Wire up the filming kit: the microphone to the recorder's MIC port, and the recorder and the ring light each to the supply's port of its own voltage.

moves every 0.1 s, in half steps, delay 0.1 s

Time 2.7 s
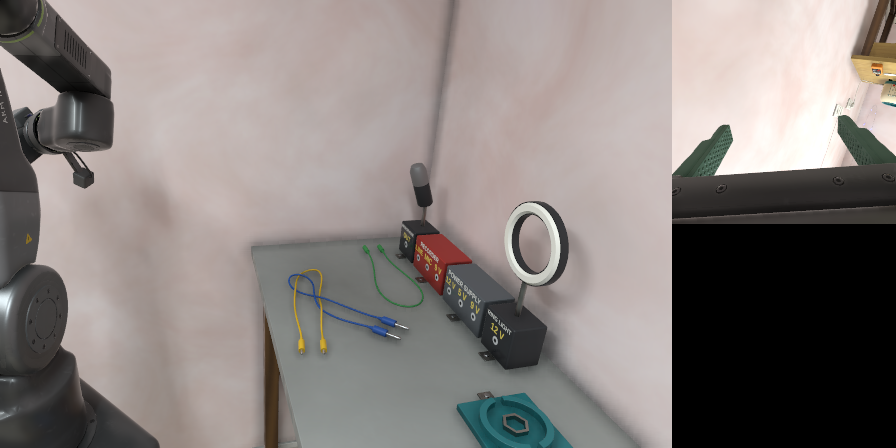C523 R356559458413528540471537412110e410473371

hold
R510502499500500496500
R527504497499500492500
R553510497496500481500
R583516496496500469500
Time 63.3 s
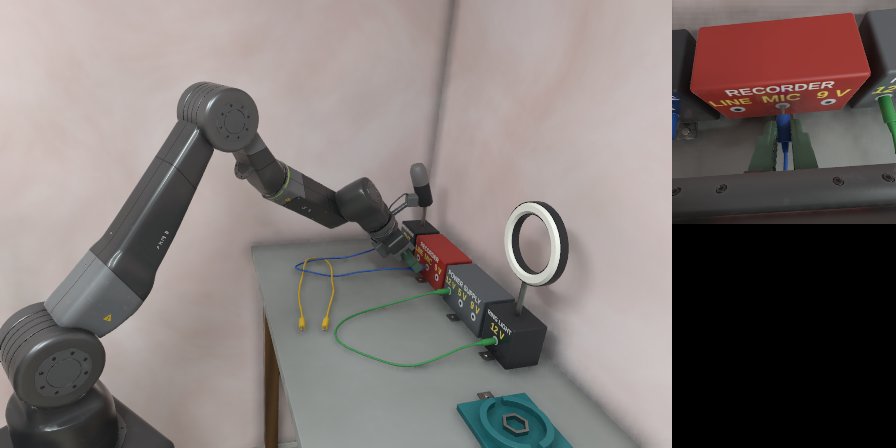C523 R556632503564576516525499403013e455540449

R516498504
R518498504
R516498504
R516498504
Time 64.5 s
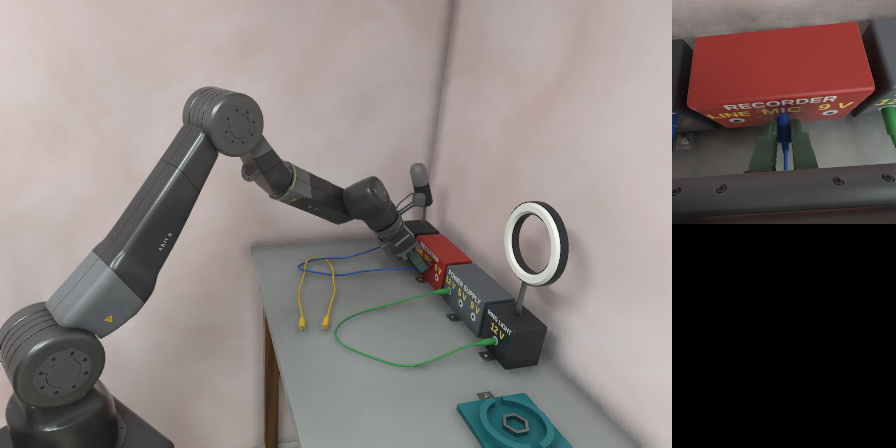C523 R558632503562577516526500403014e456542449

hold
hold
R500498498502500496500
R498498498
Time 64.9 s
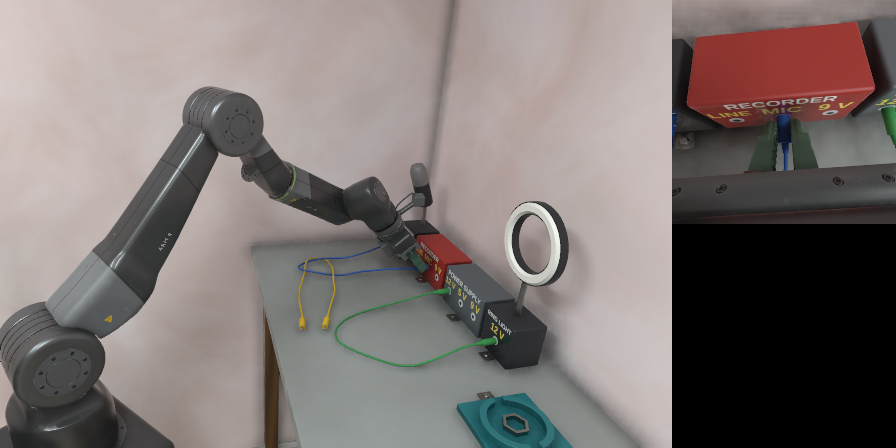C523 R558632503563576517526500403014e456541449

R496496498
hold
hold
R498498498500500500500
hold
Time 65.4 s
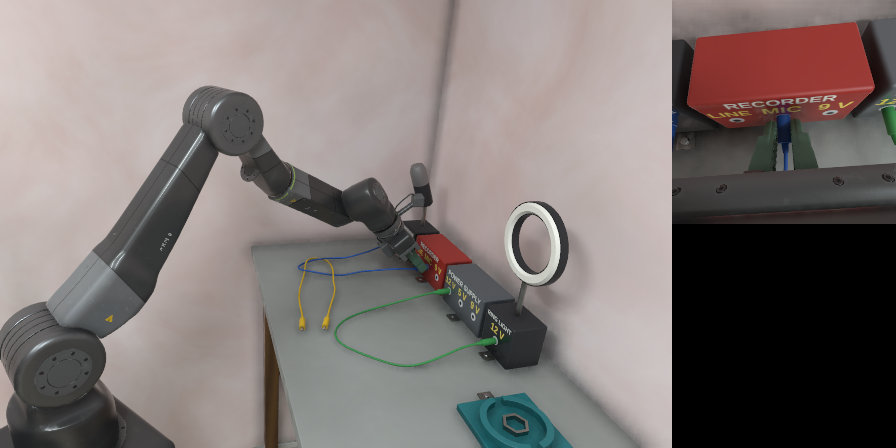C523 R558632503563576517526500403014e456541449

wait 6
R498498500500500500522
hold
hold
hold
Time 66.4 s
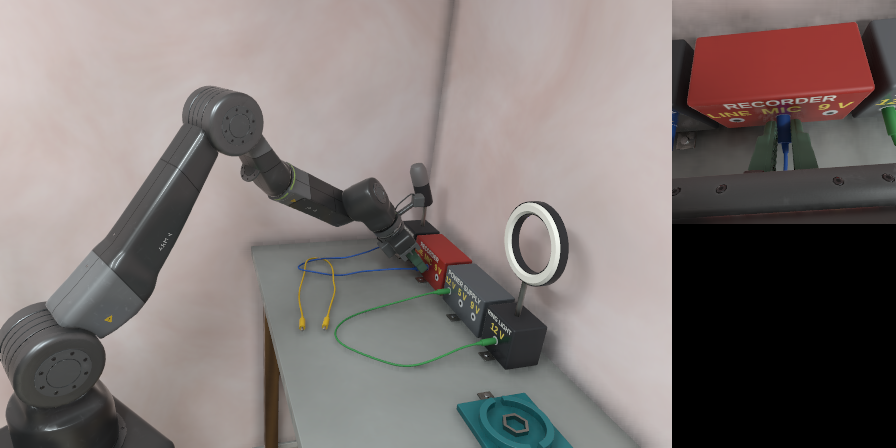C523 R558632503563576517526500403015e456541449

hold
hold
R496494498
R487484494500502498500
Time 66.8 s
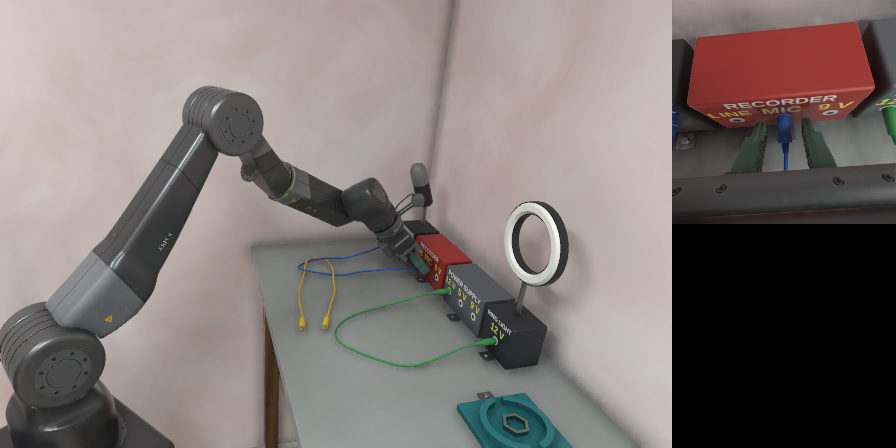C523 R558632503563576517526500403036e456541449

R471472488500506498500
R453458476500518498500
R440450464500536500500
R433456455500554500500
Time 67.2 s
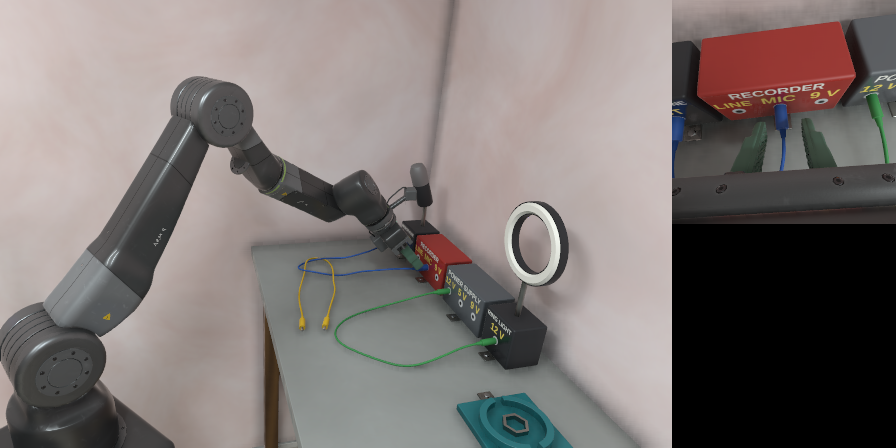C523 R551625499565575510516500401036e448534445

R434466451500566500500
R434474447498572500500
R434478447498572500500
R434486447500574500500
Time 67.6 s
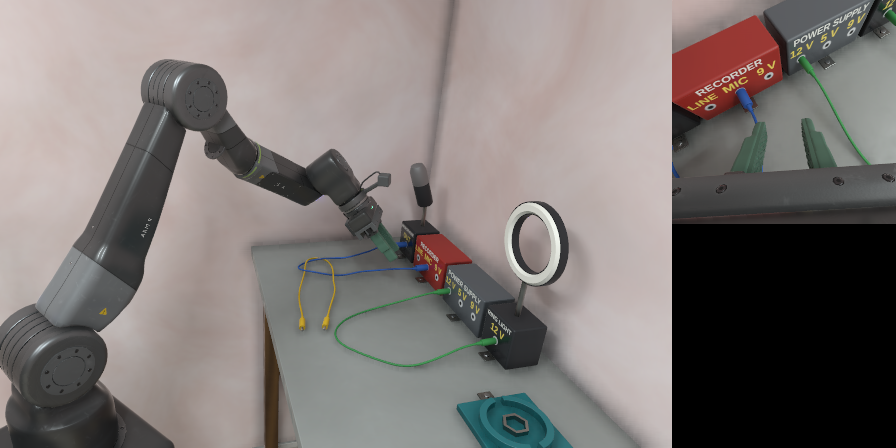C523 R536618489563575478467500406036e440531447

R436492446500574500500
R438496446498574500500
R437502444498574502500
R438508446500574502500
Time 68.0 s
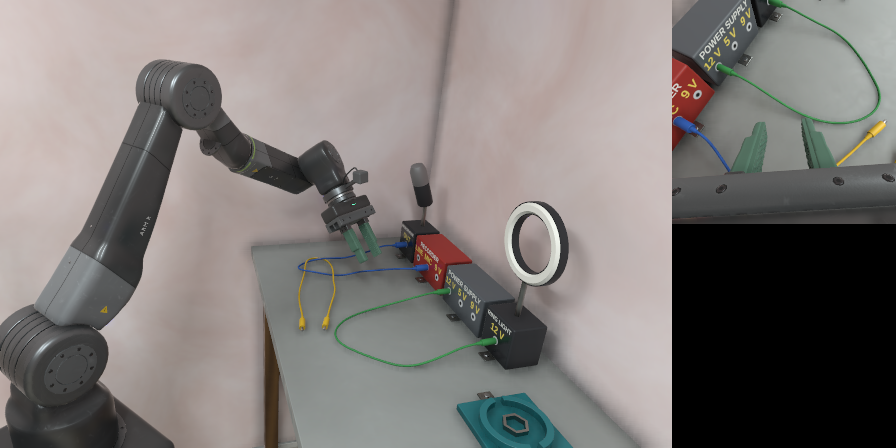C523 R522616478542575448422500438036e440533450

R440512446500574500500
R442520446500572500500
R448526449500568502500
R459532457500558502500
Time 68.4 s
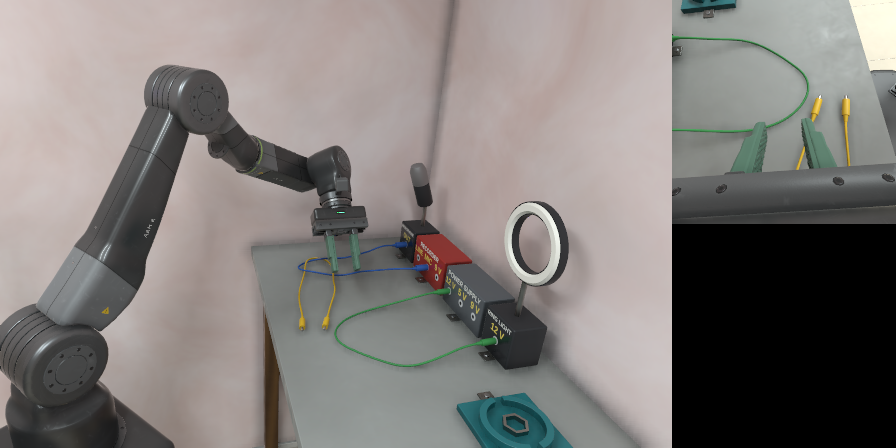C523 R509620466509575434401501487036e443535450

R472534466500544502500
R483528478500526502500
R492522487500512500500
hold
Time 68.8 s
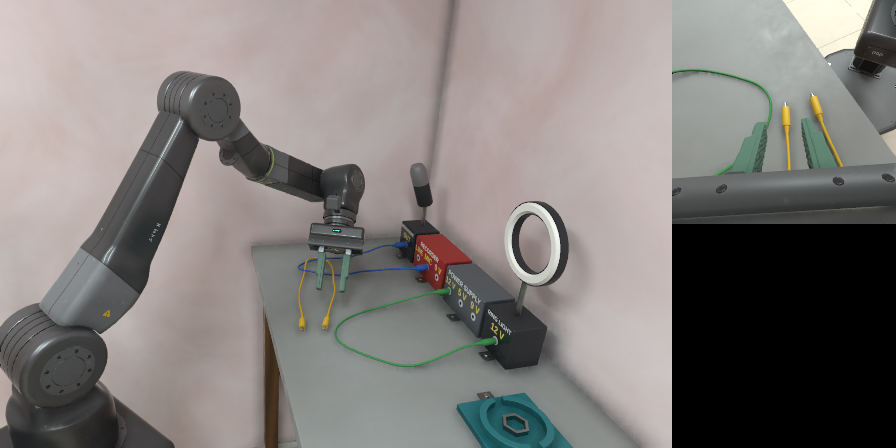C523 R504626460490575434401500515036e447536450

R498502498
hold
hold
R497508494500500500489
R494518485
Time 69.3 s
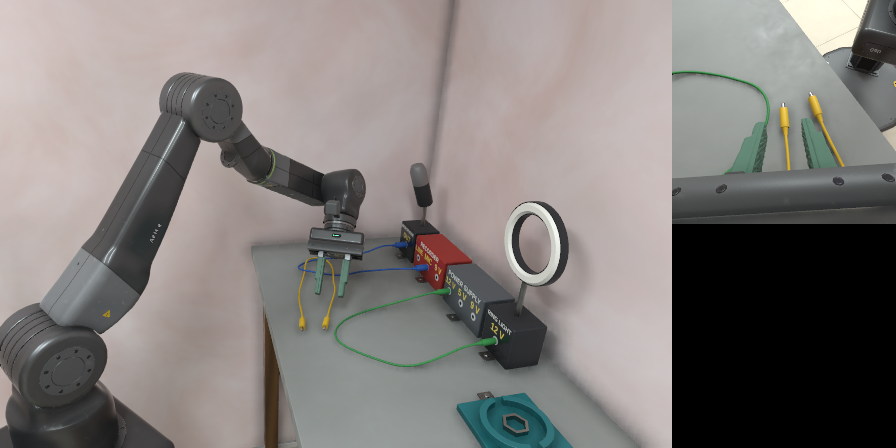C523 R503628459489575434401500516036e447537450

R493528477
R493534473500498500500
R495534477
R496528483
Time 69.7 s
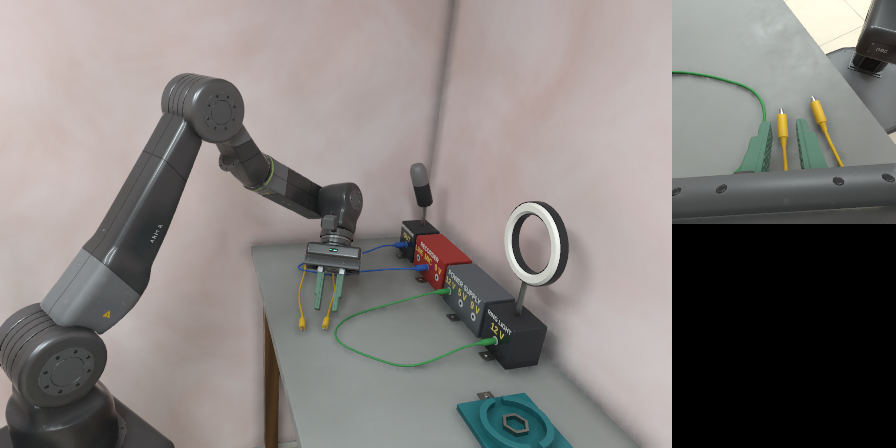C523 R502635454490574434401500515025e449537450

R497520490
R499512494
hold
hold
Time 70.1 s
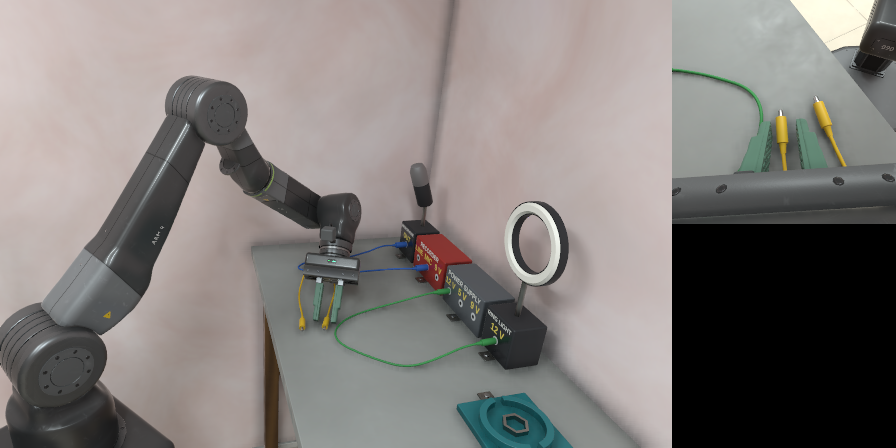C523 R502639453490574434401500515025e449538450

R498498500500500500475
hold
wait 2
R498500498
hold
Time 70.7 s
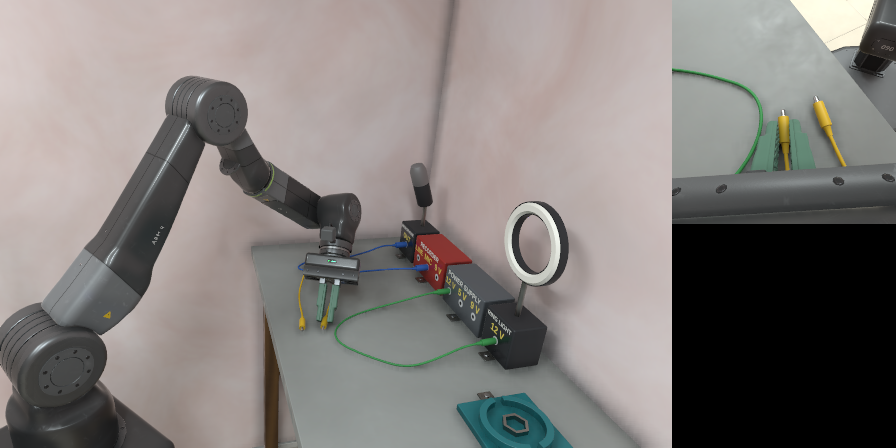C523 R502639453490574434401500515010e449538450

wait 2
R500486500
R502472502500498500500
R511456507500484500500
R522448515500466500500
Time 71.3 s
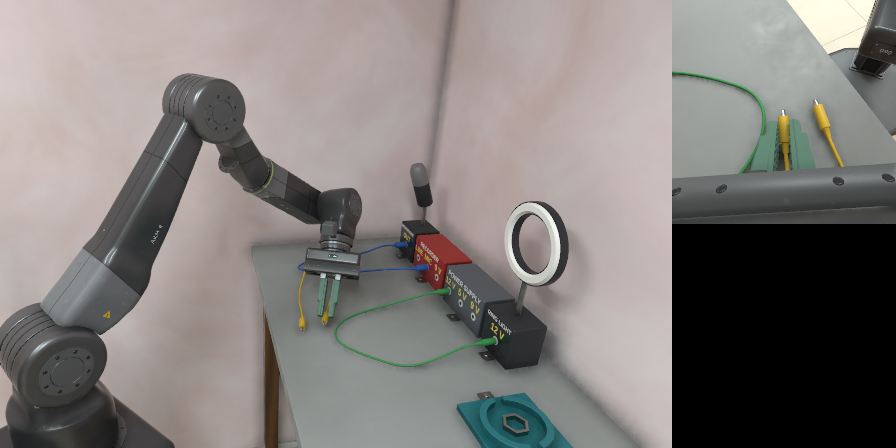C523 R503633454493574433400499510010e447536449

R530450522500452500500
R533460526500442500500
R537468529500440498500
R539476529500440498500
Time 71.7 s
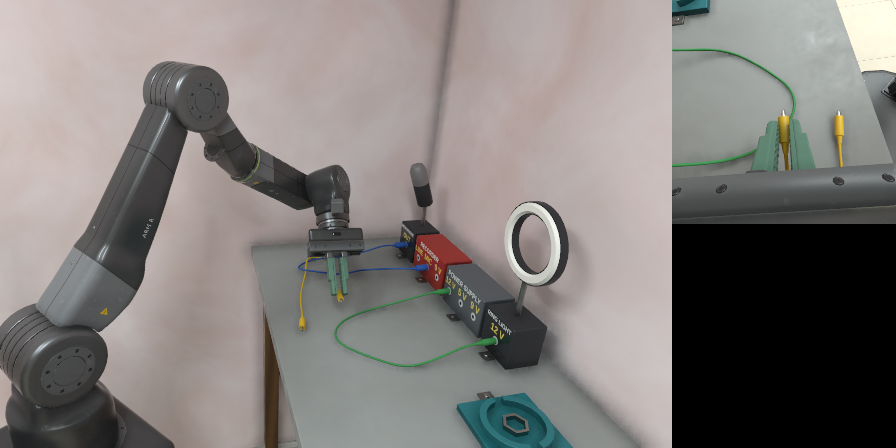C523 R511624459520574436405500469010e441531446

R542482532500438500500
R542486534500438500500
R542490535502440500500
R544492536502440500500
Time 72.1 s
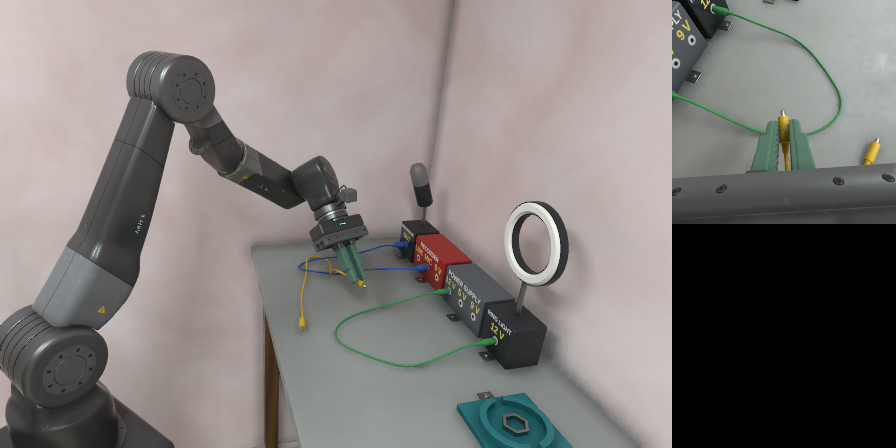C523 R521621467547575452429499429010e437528443

R546498536500438500500
R546502536500438500500
R548506538502440500500
R550510538502440500500
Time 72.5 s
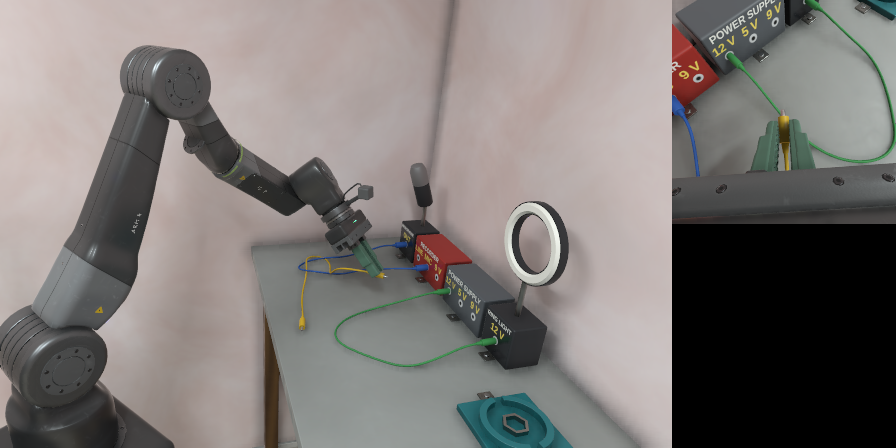C523 R532622475563575479469499405010e438526439

R552516539502440498500
R554520537502442498500
R556522535502446500500
R556526533502452500500
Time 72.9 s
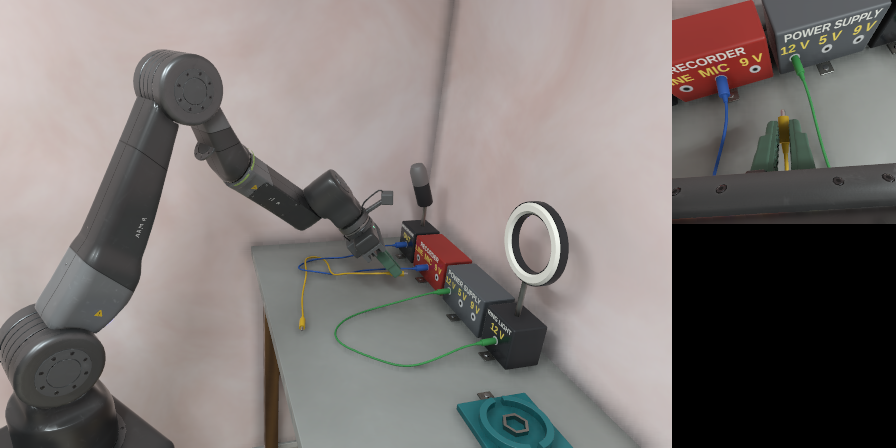C523 R544626484566575508513499401010e445529437

R555526527500472500500
R548522520500492500500
R533514512
R519506506
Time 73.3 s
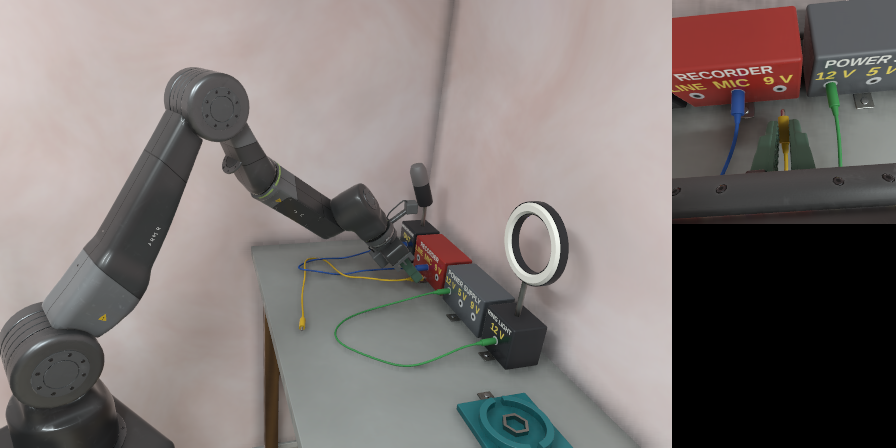C523 R555631489564575517526500403010e453534440

R508500503
R502498500
hold
hold
hold
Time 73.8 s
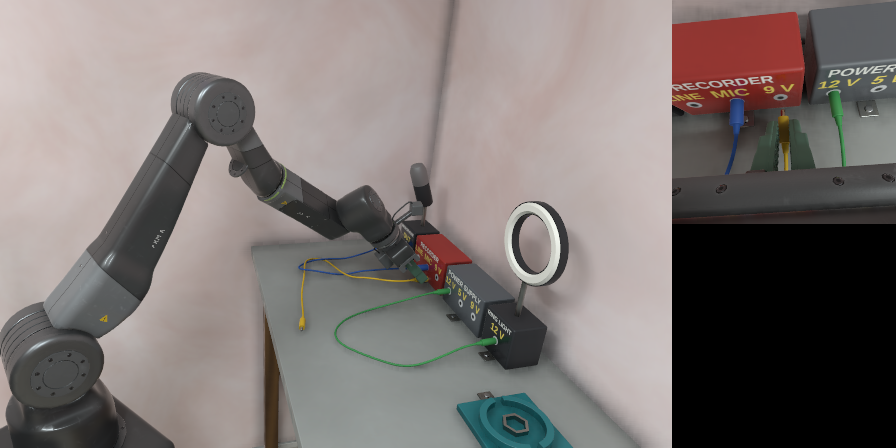C523 R556632489564575517525500403010e454535441

R502500500
R506500503
R510498503
R510496501
R508498501
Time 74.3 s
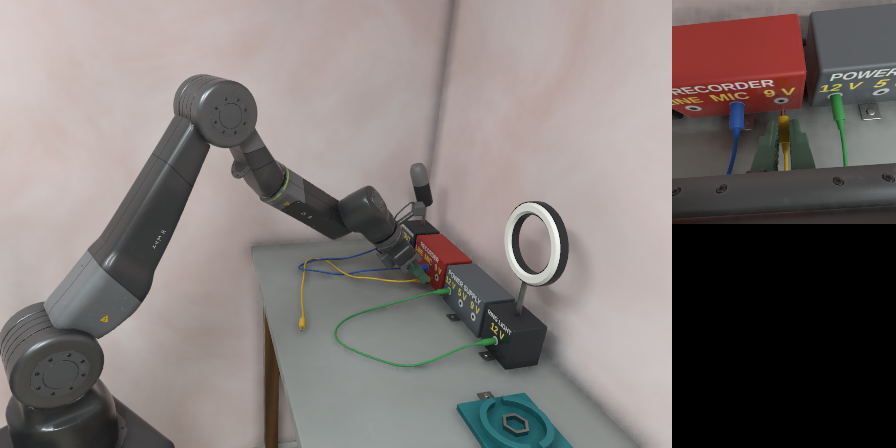C523 R558632490564575517525500403010e455537442

R508498501
R510498503
R510498503
R512498503
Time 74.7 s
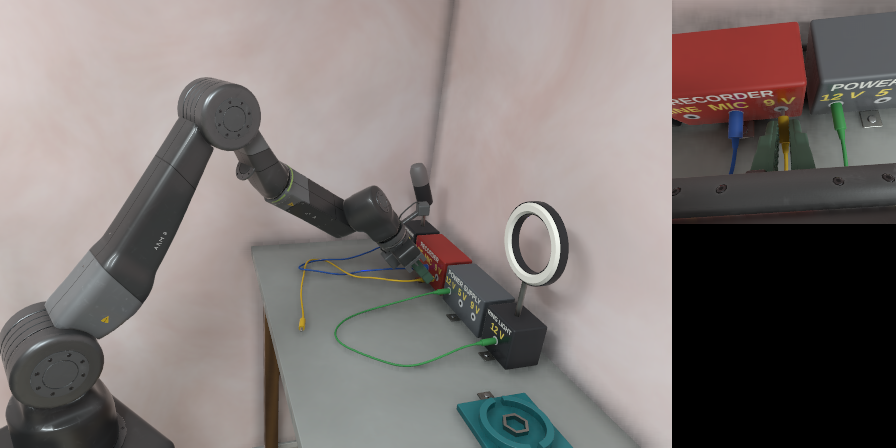C523 R560632490564575517526500403010e456538442

R512498501
R514498502
R518498502
R522498503
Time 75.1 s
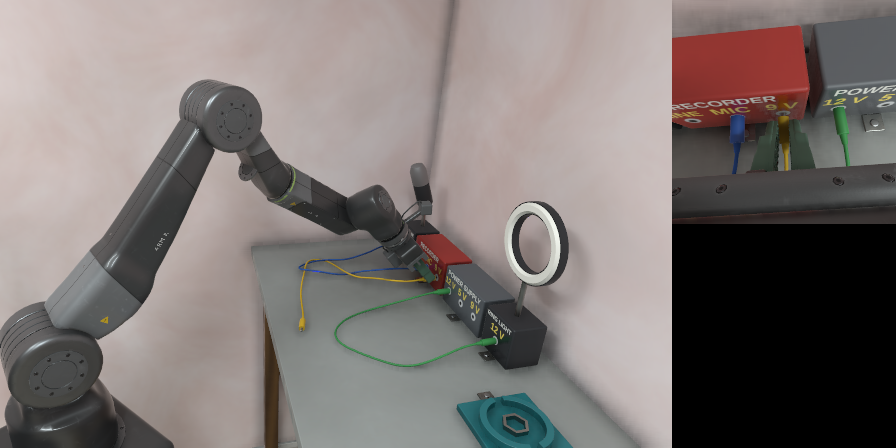C523 R561632491563576516525500403010e457539443

R522498503
R500500498500500500500
R500500498500500496500
hold
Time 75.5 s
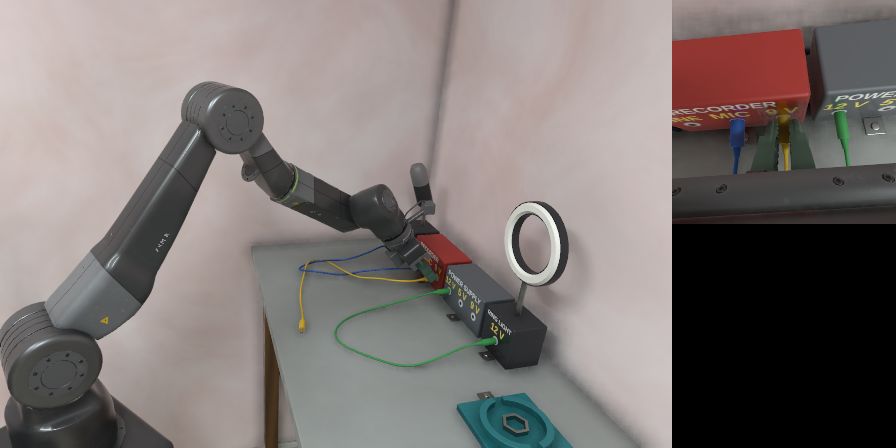C523 R562632491563576517526500403010e457539443

hold
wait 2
R499498496
R497498494
hold
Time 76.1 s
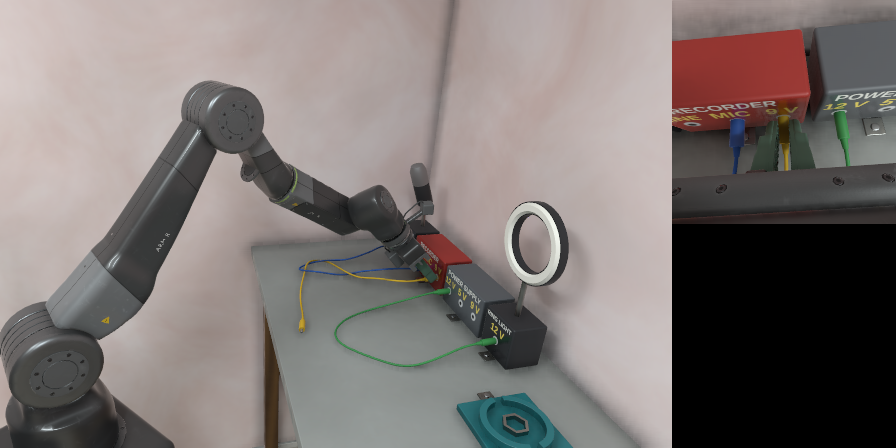C523 R562632491564575517526500403010e457538443

R497498494500502498500
hold
hold
hold
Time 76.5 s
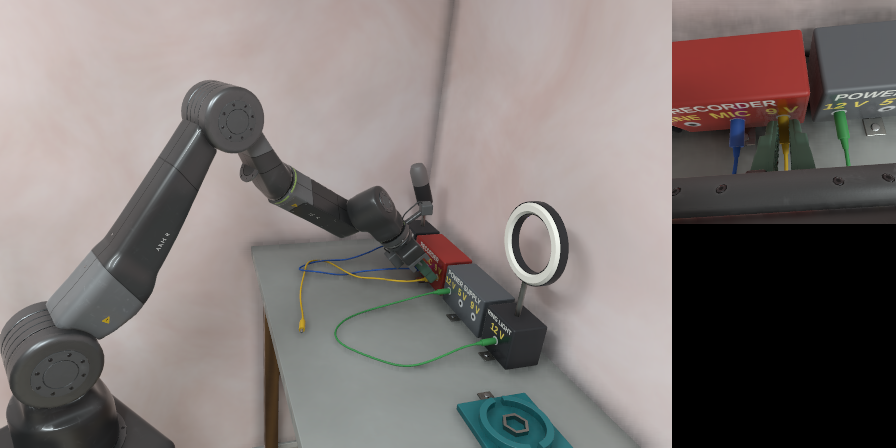C523 R562632491565574517526500403010e457538443

R498498500500500500500
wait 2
R498498498
R498498498500500500526
hold
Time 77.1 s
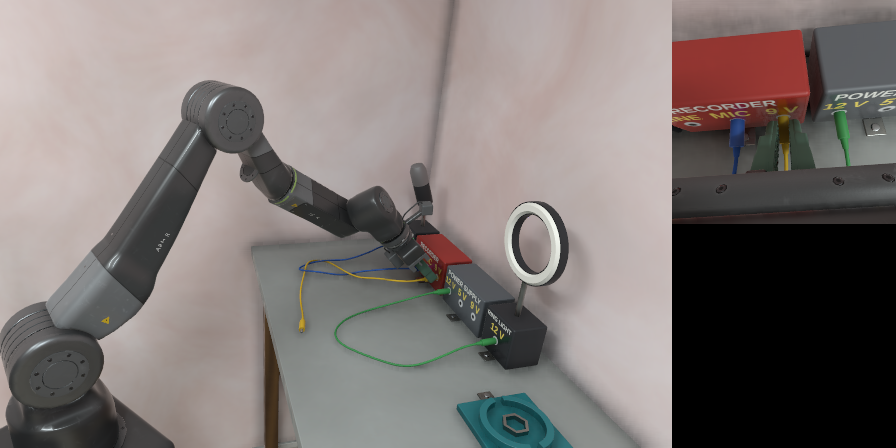C523 R562632491565574517526500403010e457538443

hold
hold
hold
hold
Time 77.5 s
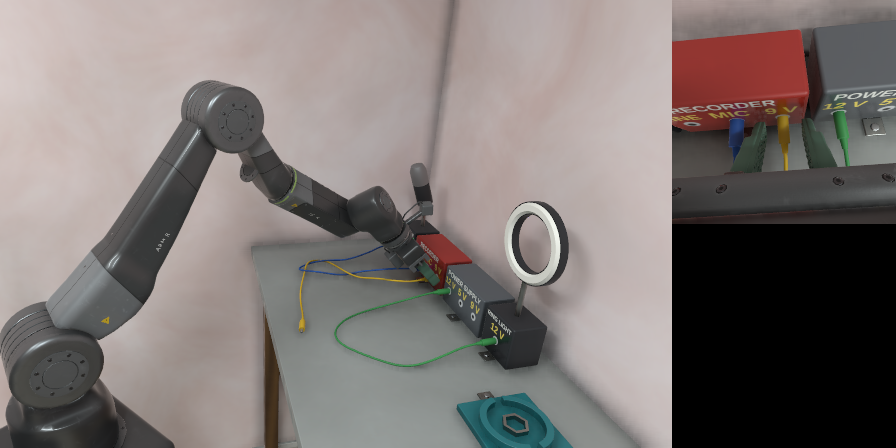C523 R562632491565574517526500403036e457538443

R494494497
R483484494
R467470488500506500500
R446458477500520500500
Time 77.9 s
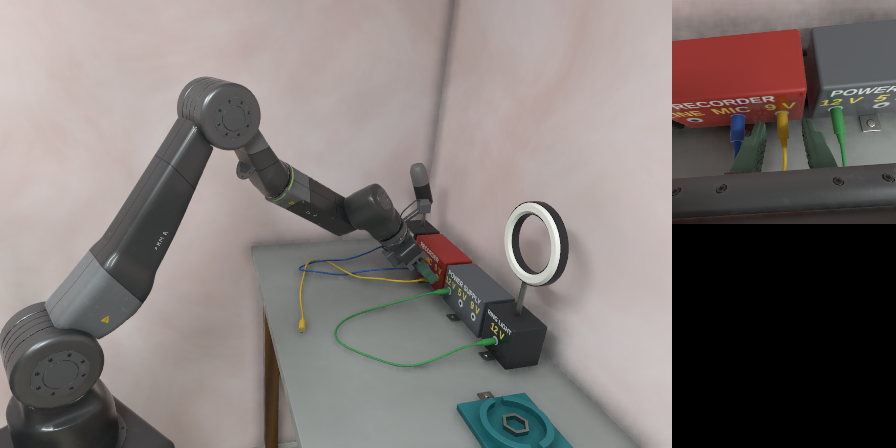C523 R558628490565574516524500403036e454535441

R427454469500534500500
R418456463500550500500
R416466461500562502500
R414476461500566502500
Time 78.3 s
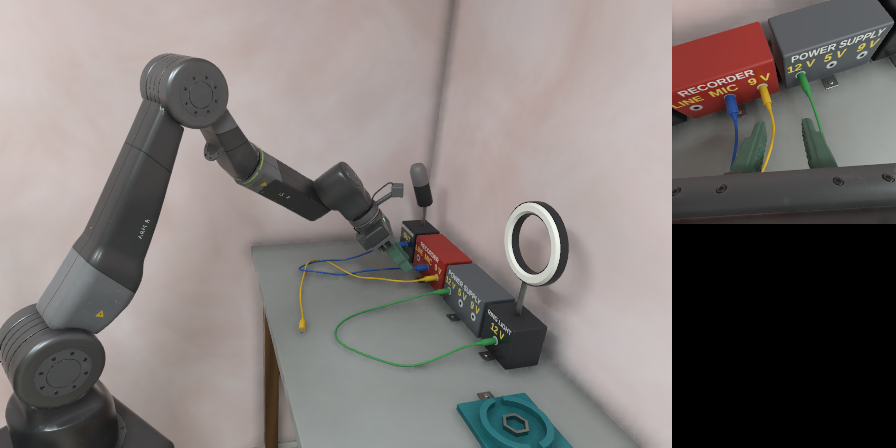C523 R541620482566575493489500401036e442528439

R414482459500566500500
R415486457498568500500
R415490457500568502500
R414496459500568502500
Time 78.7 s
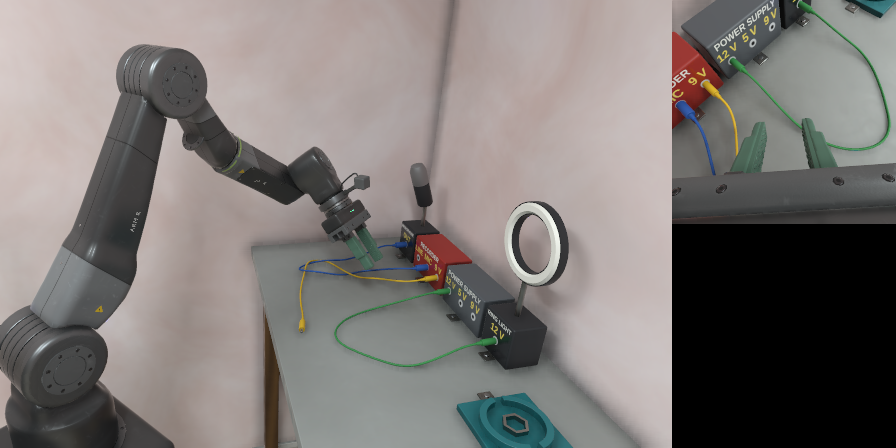C523 R522616474554575462442500419036e435526441

R413502457500568502500
R415508457500568502500
R417514457500570502500
R421522458500568502500
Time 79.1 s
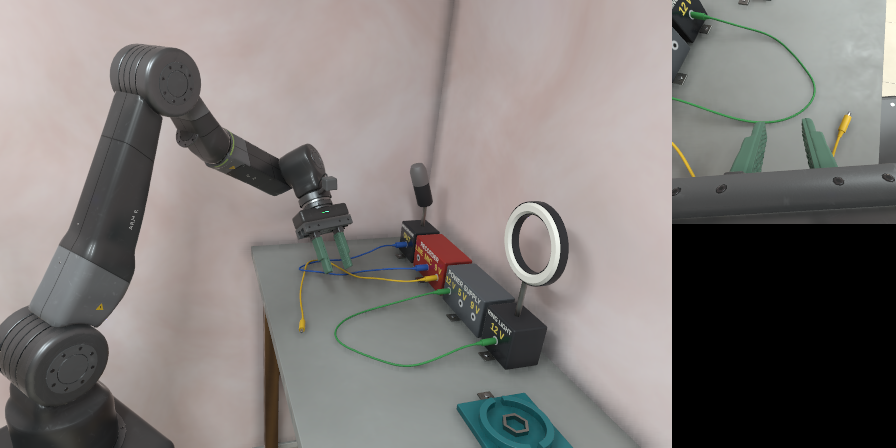C523 R504618465528575440409500458036e433527444

R430530461500562502500
R446534467500552502500
R465534475500538502500
R482528482500522500500
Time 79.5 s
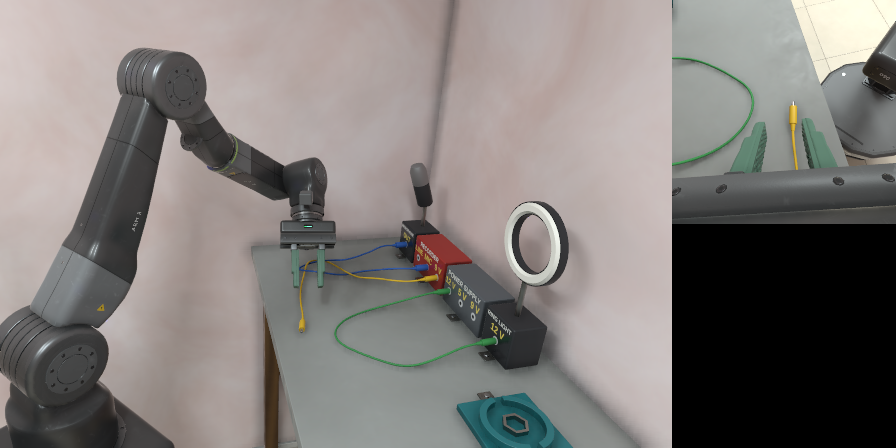C523 R492625458503575434400500496036e435528445

R491520489
R495508495502502500500
R498502498
hold
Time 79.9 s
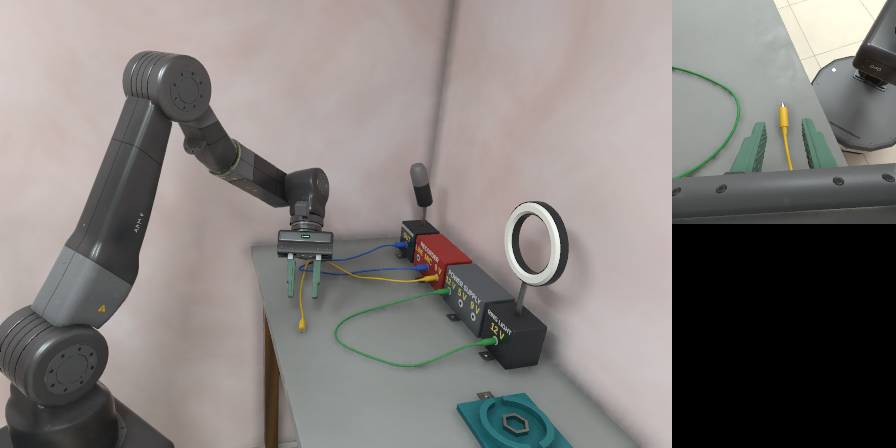C523 R491628456500575434400500500036e436529445

hold
hold
R499506492
R500516484
R501528478
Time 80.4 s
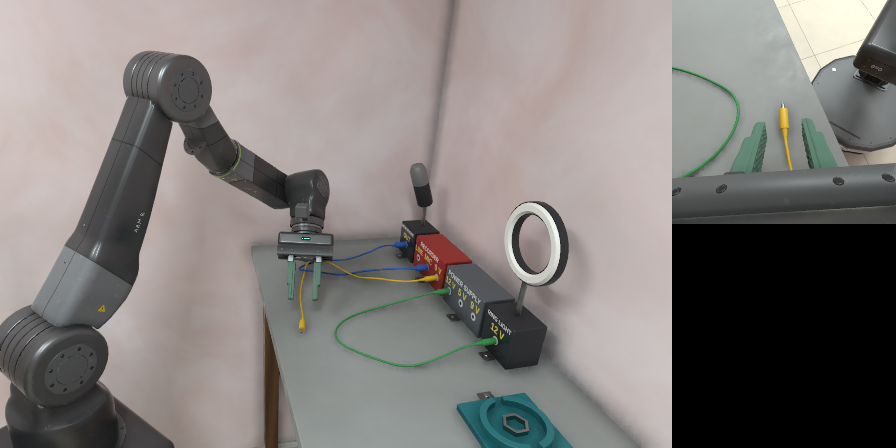C523 R491629455500575434400500500036e437529445

R499536474500502500500
R499536478
R500530484
R499520490
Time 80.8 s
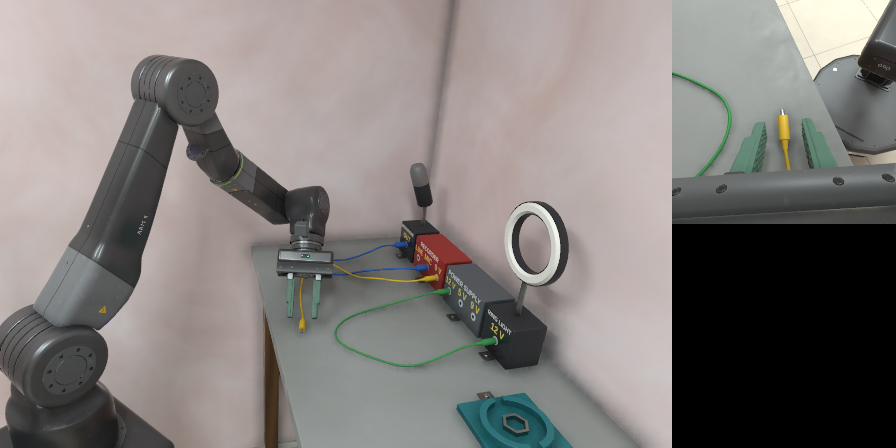C523 R491637450500575434400500501036e439531446

R499510494
R499504496
hold
hold
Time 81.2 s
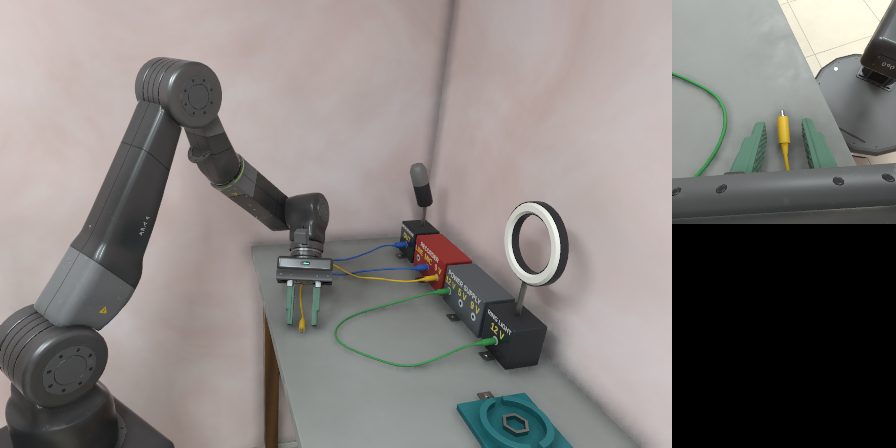C523 R491639449500575434400500501036e440531447

R500498500500500500464
hold
hold
hold
hold
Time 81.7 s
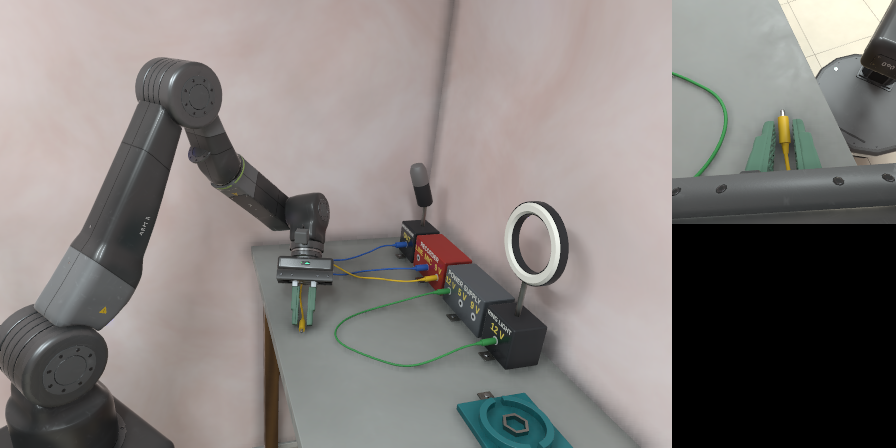C523 R491639450500575434400500501011e440531447

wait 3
R500484498
R504470499500496500500
R520456499500482500500
R536446499500466500500
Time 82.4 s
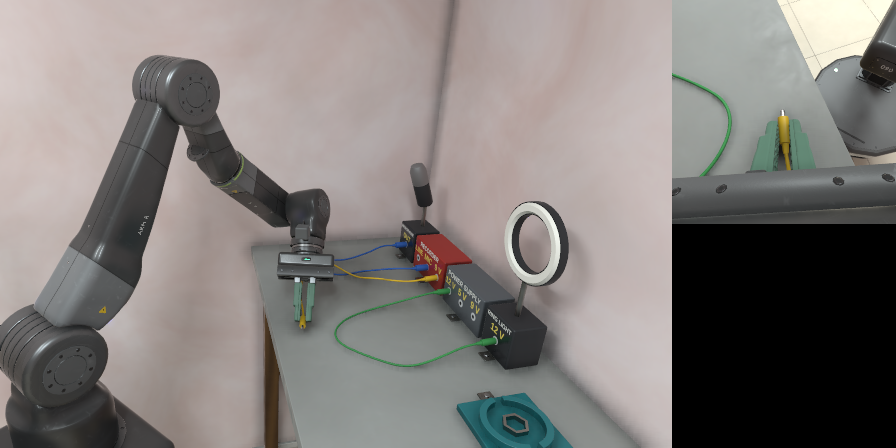C523 R492634449502575434400500497011e438529444

R549450496500452500500
R559460495500440500500
R565468498500438500500
R567474498500438500500
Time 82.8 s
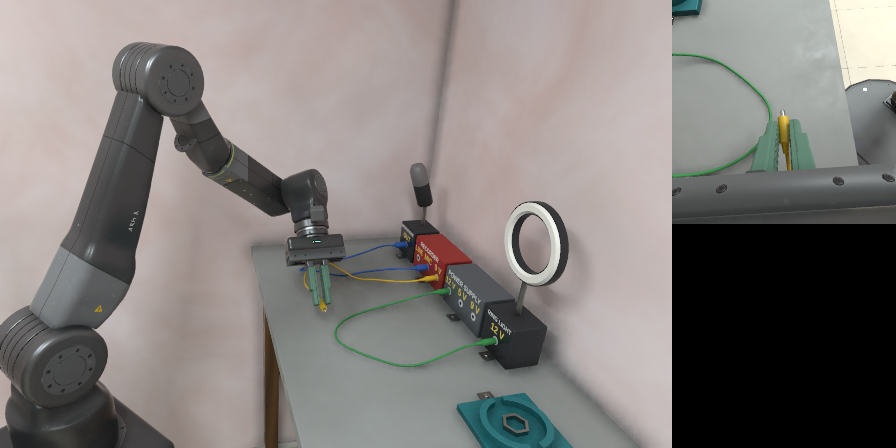C523 R504625449526575440409499459011e434524437

R571482497500438498500
R573488497500438498500
R573494499500436500500
R575498499500438500500
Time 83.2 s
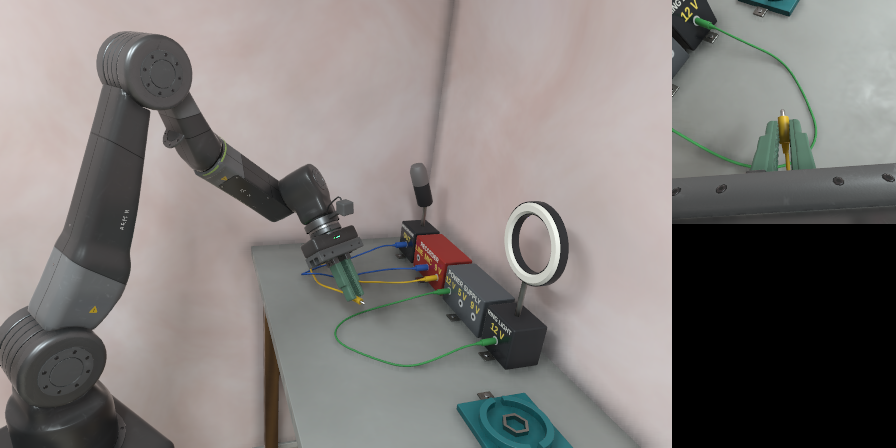C523 R520621448551575458437499422011e433521429

R575502499502438500500
R576506502502438500500
R578512502502440498500
R578516502502442498500
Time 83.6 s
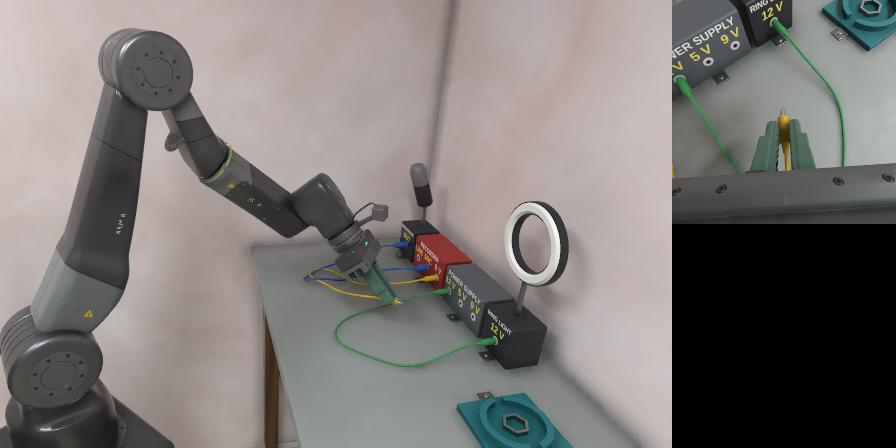C523 R538622448564576486480499402011e439521423

R572518503502448500500
R564520502500456500500
R554518503500466500500
R548516504500476500500
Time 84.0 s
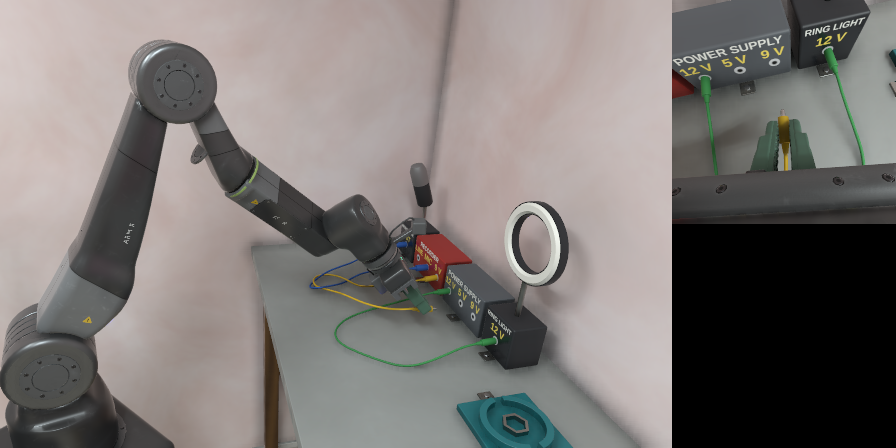C523 R553627449564576511517500401011e449525421

R548518506500486498500
R548520506
R537514507
R522506505
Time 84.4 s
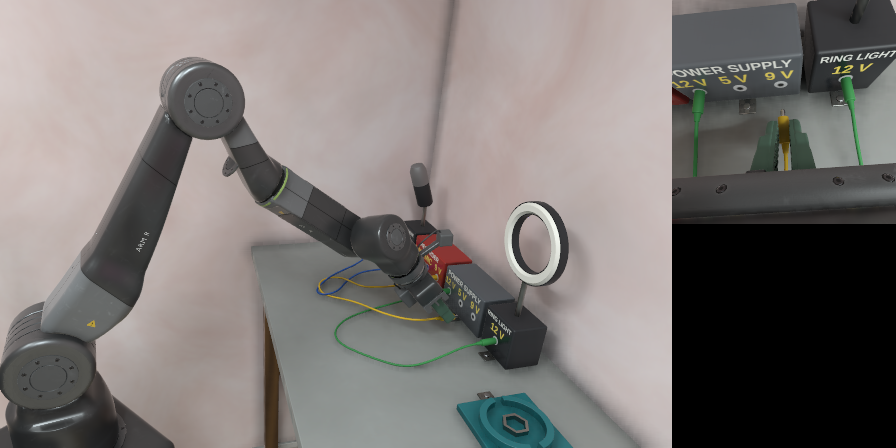C523 R564631450564575517526500403011e457530424

R508500501
hold
hold
hold
R502498502
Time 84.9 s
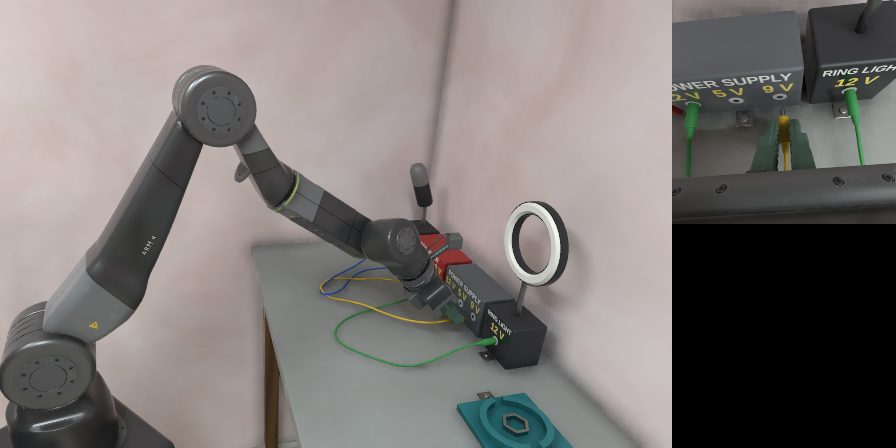C523 R566632450564575517525500403011e458531424

R505498505
R508498503
R508496503
R508496503
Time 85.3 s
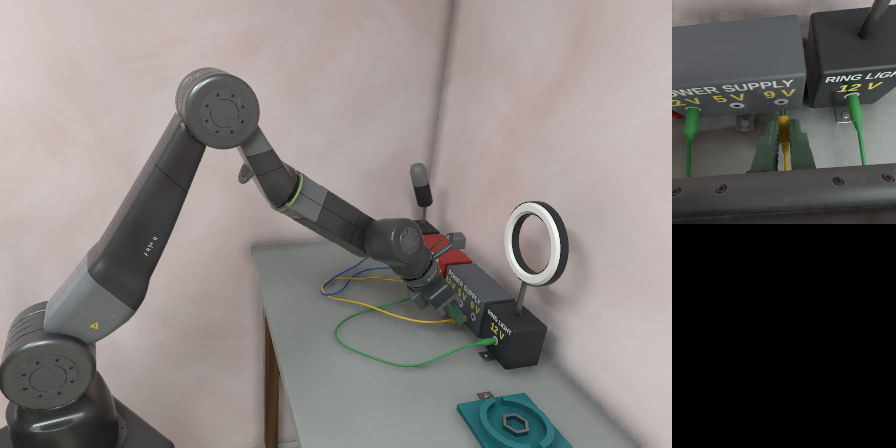C523 R568632451564575517525500403011e460532425

R508496503
R508496501
R508498501
R510498501
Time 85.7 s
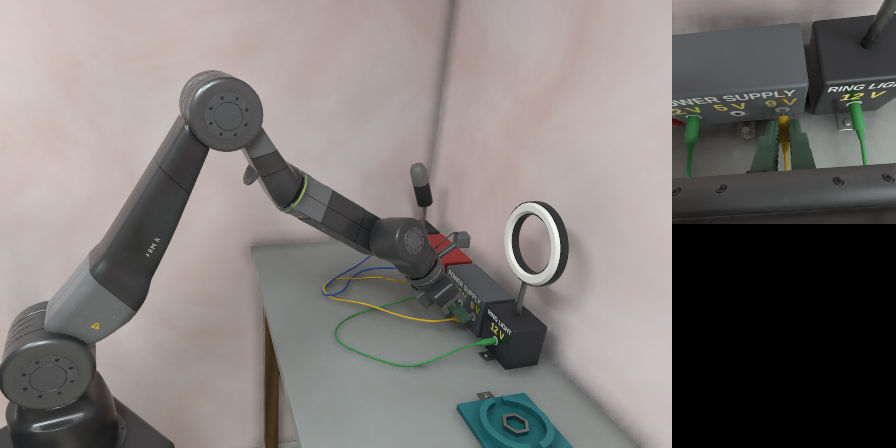C523 R570632452564575517526500403011e461533425

R512498501
R514498502
R516498504
R518500504
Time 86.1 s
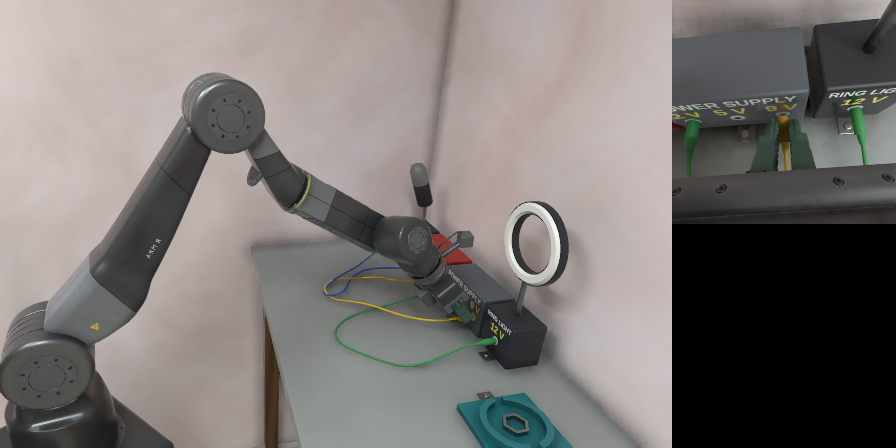C523 R572631452563576517526500403011e462534426

R518500504
R500498500500500500500
R500498498500500498500
hold
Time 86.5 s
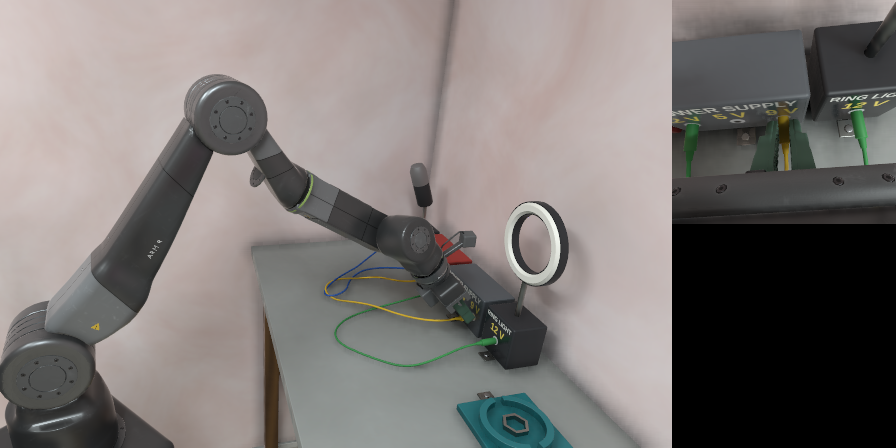C523 R572632452563576516526500403011e462534426

R500498498
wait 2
R498498498
R494498497
R494498497500500498500
hold
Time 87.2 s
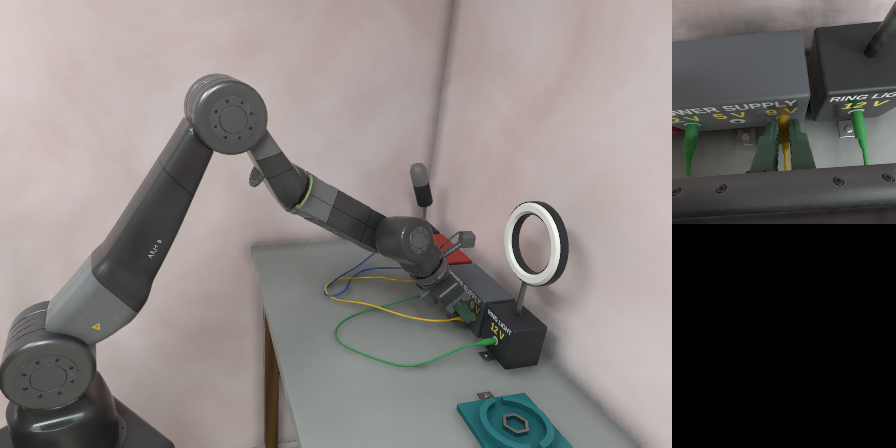C523 R572632452563575517526500403011e462534425

hold
R498498500500500500500
hold
hold
hold
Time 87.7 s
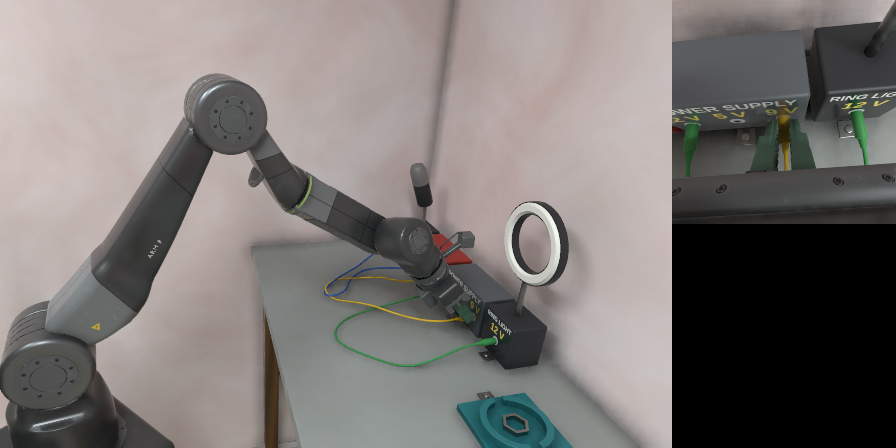C523 R572632452564575517526500403011e462534426

R496498500500500500525
hold
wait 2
R498496500
R490490497
